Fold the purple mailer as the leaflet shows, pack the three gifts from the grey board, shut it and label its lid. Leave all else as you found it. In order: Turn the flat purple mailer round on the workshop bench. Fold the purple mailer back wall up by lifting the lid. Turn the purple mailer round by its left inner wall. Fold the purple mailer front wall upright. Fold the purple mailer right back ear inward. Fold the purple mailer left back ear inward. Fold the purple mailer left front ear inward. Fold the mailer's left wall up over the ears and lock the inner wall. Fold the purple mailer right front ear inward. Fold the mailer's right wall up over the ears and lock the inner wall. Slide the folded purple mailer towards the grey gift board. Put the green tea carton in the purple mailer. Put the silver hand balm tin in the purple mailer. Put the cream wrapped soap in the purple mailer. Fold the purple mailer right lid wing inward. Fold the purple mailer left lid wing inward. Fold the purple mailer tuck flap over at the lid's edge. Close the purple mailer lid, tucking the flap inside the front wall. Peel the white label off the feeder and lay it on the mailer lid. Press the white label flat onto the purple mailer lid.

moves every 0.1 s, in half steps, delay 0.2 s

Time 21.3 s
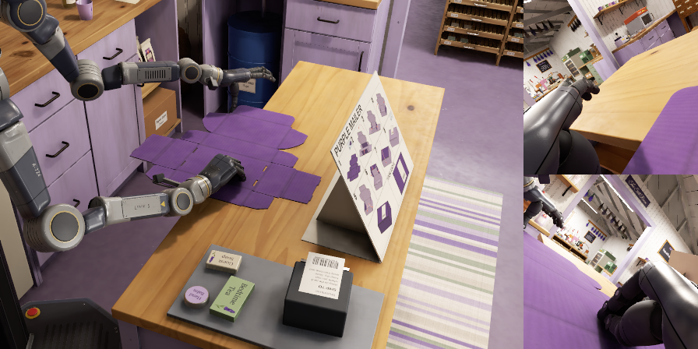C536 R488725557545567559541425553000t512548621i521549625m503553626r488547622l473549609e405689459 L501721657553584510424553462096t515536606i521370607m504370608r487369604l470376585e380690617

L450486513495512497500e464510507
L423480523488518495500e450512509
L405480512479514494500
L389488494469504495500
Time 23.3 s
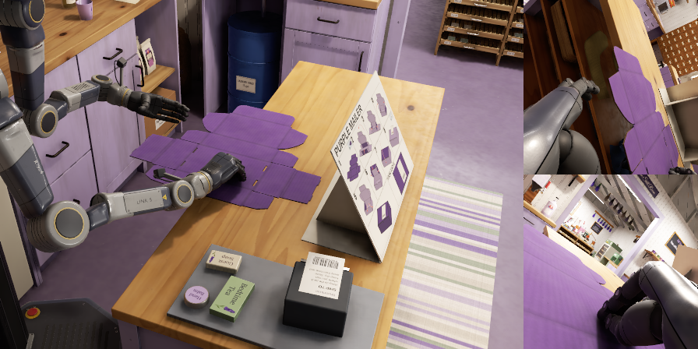C536 R488725557542572555544431557000t512549621i521549625m503553627r488547622l473549609e408686457 L435720627563493423426463443096t515536606i521370607m504370608r487369604l470376585e355701580

L549520454454502487500
L569512452471500494500
L580504455487498498500
L583500462
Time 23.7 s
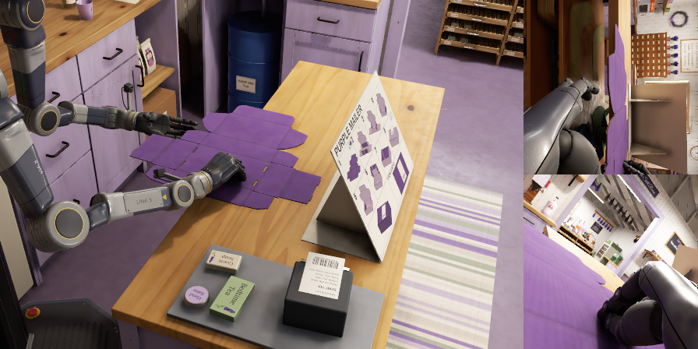C536 R488725557542572555544431557000t512549621i521549625m503553627r488547622l473549609e408687457 L443723618557457430419457460096t515536606i521370607m504370608r487369604l470376585e355701584

L570490470
L550476479501500502500
L528458489
L513444494
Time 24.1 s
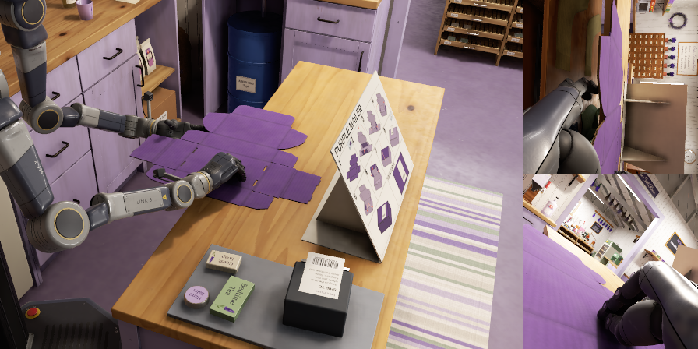C536 R488725557542572555544431557000t512549621i521549625m503553627r488547622l473549609e408687457 L459722611557454432419456461096t515536606i521370607m504370608r487369604l470376585e356701588

L503436495
L498432494
L494432487i502502501
Rr500499499 L491436478
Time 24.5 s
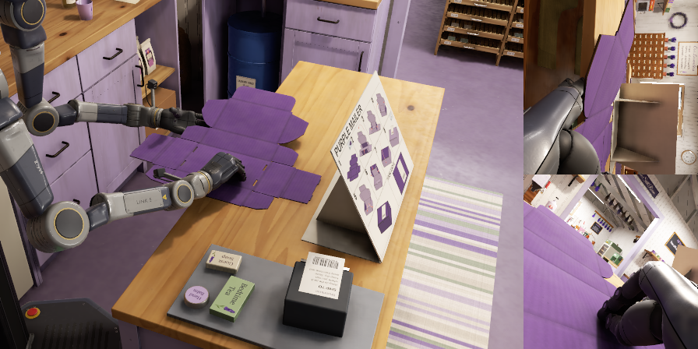C536 R488725557542572555544431557000t512549621i521549625m503553627r488547622l473549609e408687457 L462710609558454432419455461096t515536606i519369606m504370608r487369604l470376585e354701585

L492452480i503503503
L495478491i504504503
hold
Li503504503
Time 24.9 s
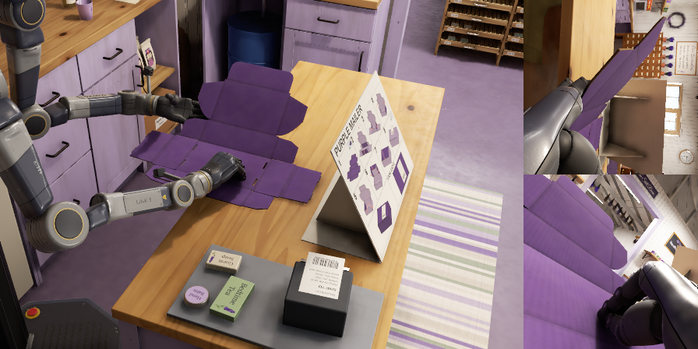C536 R488724557542572555544430556000t512550621i521550625m503554627r488546621l473549609e408686456 L461698606558455433420455461096t515536606i520368606m504369608r487369604l470376585e351701579

hold
L499498498i502504503
R498518501
R498522501
R498524501 L496498493505508503500i502504503
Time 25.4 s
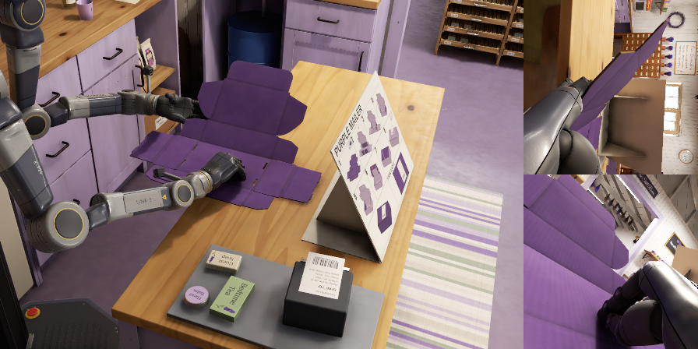C536 R488724557542572555544430557000t512550621i521550625m503554627r488546621l473549609e408686456 L461698606558454433419455461096t515536606i521369606m504369608r487369604l470376585e351701579

R498526501 L493498483510518512500
R498526501 L491498478516524518500i501504503
Rr500500501 L492498473518526519500i500504503
L493502469520526517500i498504503
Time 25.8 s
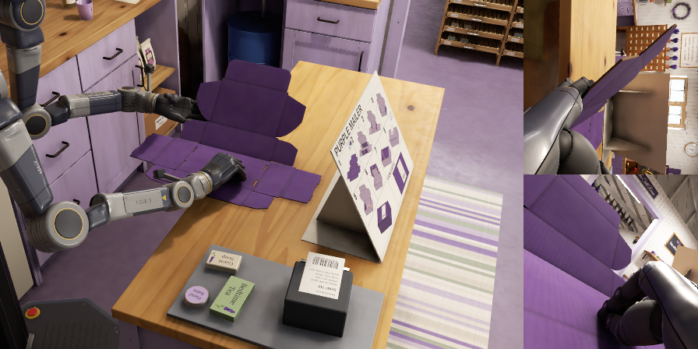C536 R488725557543572555544430557000t512549621i521550625m503554627r488547621l473549609e408687457 L460698604556459428419453464096t515536606i523370607m504369608r487369604l470376585e351701580

R500524500 L493502469523524514500
L493504469524524509500i497504502
L494504468524522503500m500501501
L498506465524520497500m500502501
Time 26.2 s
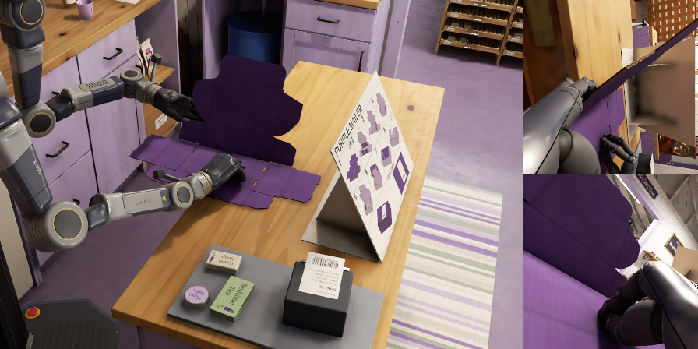C536 R488725557543571555543430557000t512549621i521550625m503554627r488547621l473549609e407687457 L457699598545479413420448471096t515536606i523371608m504369608r487369604l470376585e353701583

L500506465527518492500i498503502
L502506466530516489500i498502501
L505506467531514486500
L503506470531512486500
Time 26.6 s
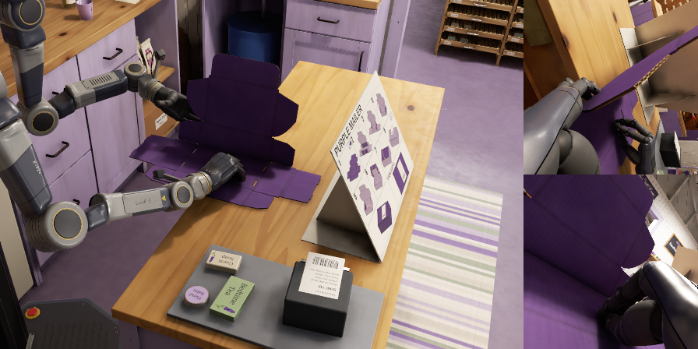C536 R488725557543571555543430557000t512550621i521550625m503554627r488547621l473549609e407687457 L456701591533497406416454472096t515536606i521372608m504369608r487369604l470376584e355701585

L500510473531512486500
L497514476531512486500i500501501
L495520478532512488500i501501501
L494528479533512490500
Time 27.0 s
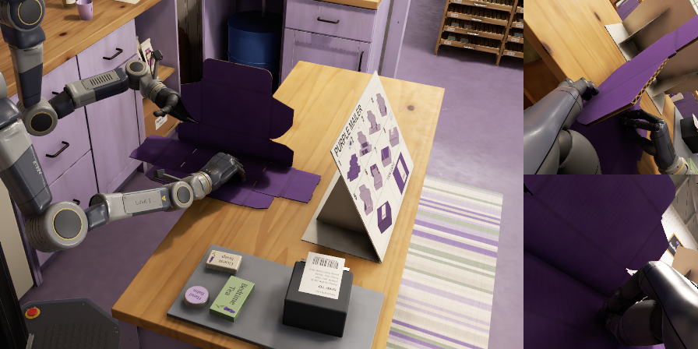C536 R488725557543571555543430557000t512550621i521550625m503554627r488547621l473549609e407687457 L456703586525518405409470470096t515536606i520371607m504369608r487369604l470376585e354701585

L492534480533512490500
L492536481533510492500m499501501
L492534481533510492500i500502502
L491528484534510494500
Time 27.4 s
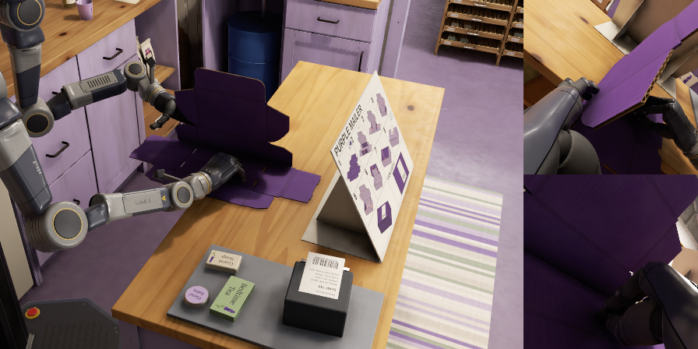C536 R488725557543571555543430557000t512550621i521550625m503554627r488547621l473549609e407687457 L454709582521539410405485472096t515536606i521370607m504370608r487369604l470376584e352701583

R500524500 L491526484534510496500
L493522485534510496500m499502501
L493520483535510498500
L493518485535508500500e491498484
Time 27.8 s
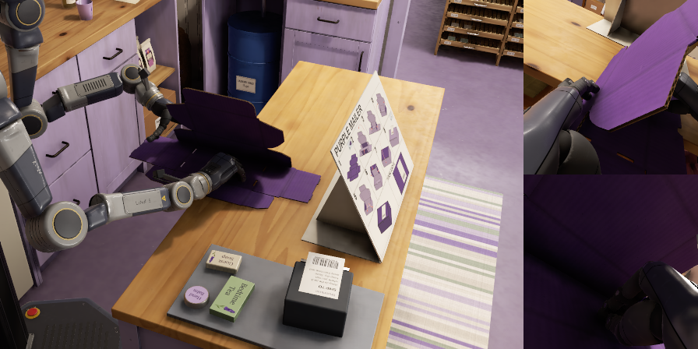C536 R488725557543571555543430557000t512550621i521550625m503554627r488547621l473549609e407687457 L452716580518560422403497475096t515536606i522369607m504369608r487369604l470376584e349701580

L494516487535508500500i499503503
L497512490525506501500i499504502m500503502
L498506494511504501500
hold
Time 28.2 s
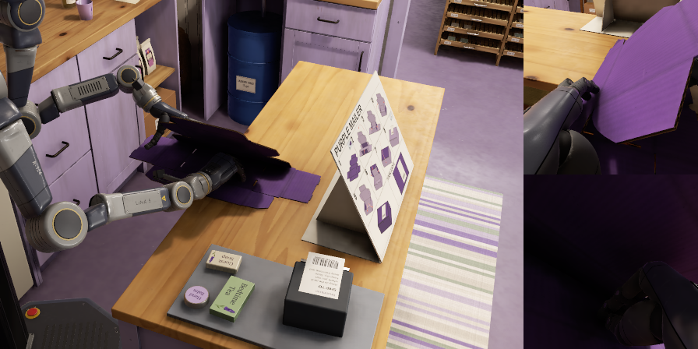C536 R488725557543571555543430557000t512550621i521550625m503554627r488547621l473549609e407687457 L450720578516579440402505481096t515536606i521369607m503369608r487369604l470376584e347700577

Lm501502501
hold
Lm502502501
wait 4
Li501503503e496500507
hold
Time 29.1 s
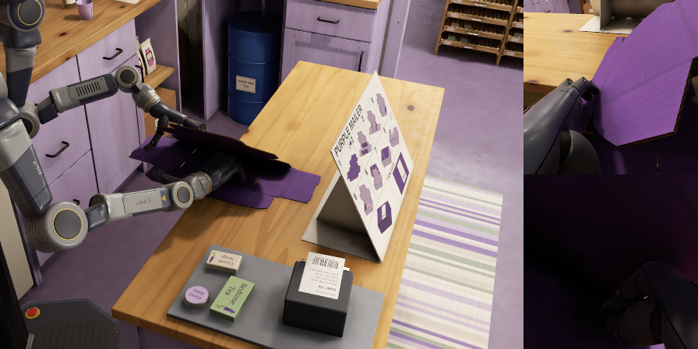C536 R488725557543571555543430557000t512550621i521550625m503554627r488547621l473549609e407687457 L450720578515582444402506482096t515536606i520370607m504370609r487369604l470376585e347700577

Li501503502m501502500
Le497502509
L500508494
L500510492
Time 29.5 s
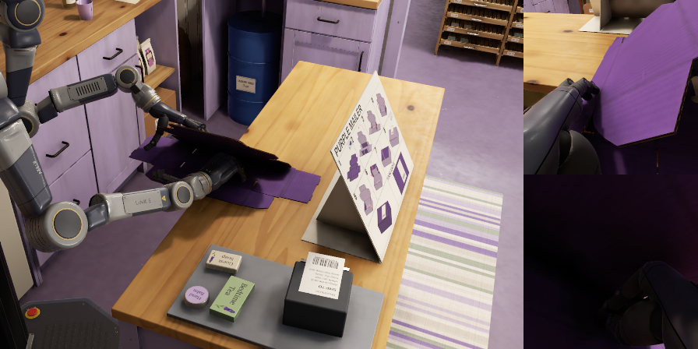C536 R488725557543571555543430557000t512550621i521550625m503554627r488547621l473549609e407687457 L450720578515582444402506482096t515536606i521370607m504370608r487369604l470376585e346700578

Lm500501501
hold
hold
hold
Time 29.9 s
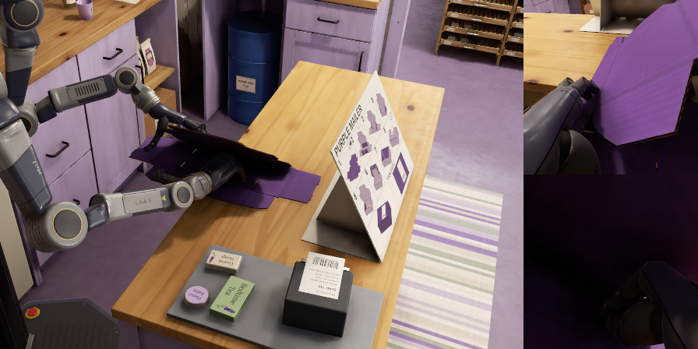C536 R488725557543571555543430557000t512550621i521550625m503554627r488547621l473549609e407687457 L450721578516582445402507482096t515536606i521370606m505370607r487369604l470376584e345700578

Li500504503
hold
Lm499501502
hold
Li501504503
hold
Lm500502501
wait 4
Lm500502501
Li501505503
hold
L500500500487500504500
L504492505472496504500
L506488513464494505500
L507484517464494505500i500502502
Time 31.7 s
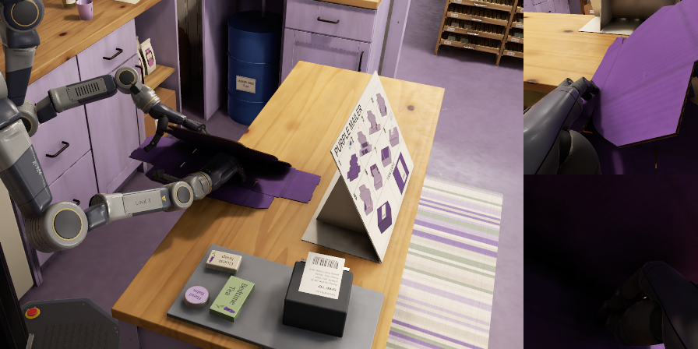C536 R488725557543571555543430557000t512550621i521550625m503554627r488547621l473549609e407687457 L450720578516580442402506481096t515536606i521371607m504370608r487369604l470376585e346700579

L507480517464492505500
L508478514464492505500i499500501m500499500
L508476514464492507500m500499499
L510472514464492507500i500500499m500499499
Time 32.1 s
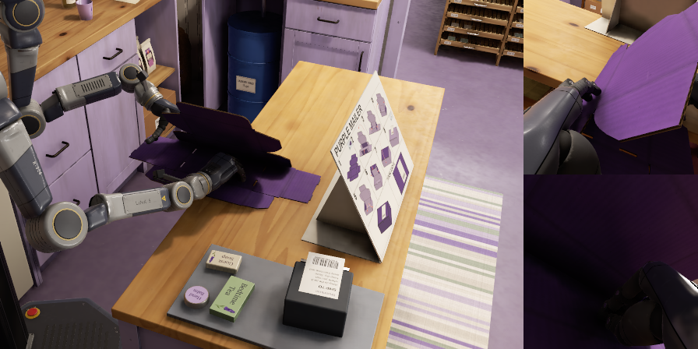C536 R488725557543571555543430557000t512550621i521550625m503554627r488547621l473549609e407687457 L451716580517562423403497475096t515536606i522373609m504371609r487369604l470376585e349701580

L510474514465492509500
L511476515465490509500
L510480520466490511500i500499500
L511484522466492511500
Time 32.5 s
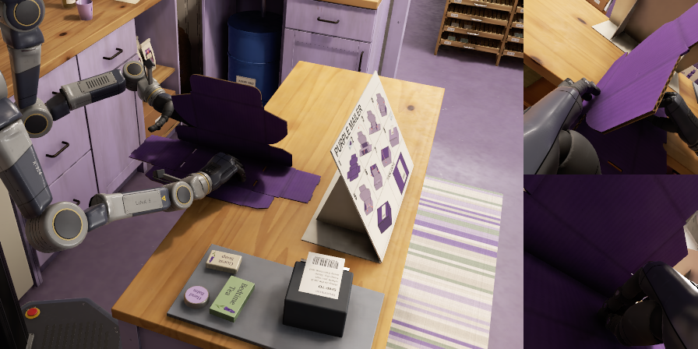C536 R488725557543571555543430557000t512550621i521550625m503554627r488547621l473549609e407687457 L453709583520539410405484472096t515536606i521372608m504370608r487369604l470376585e353701583

L510490526467492510500i500499500
L509492529468490512500
L508492533468490512500
L504494534470490511500
